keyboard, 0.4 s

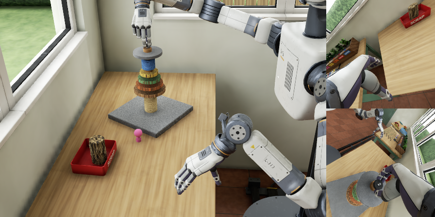R -86 608 1552, 0 100 0, 0 0 -100, 27, tips 15 24 124, 24 66 126, 6 65 125, -10 42 59, -22 41 53. L 80 797 895, 0 100 0, 100 0 10, 96, tips 15 12 123, 21 -106 124, 4 -106 125, -13 -107 122, -28 -104 102. Base. Camera 958, -2 51 86, 100 3 0

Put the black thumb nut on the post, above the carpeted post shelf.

R> a1 f2 e40 x15 thumb 0 1 0 index -1 -1 0 ring 0 0 -1
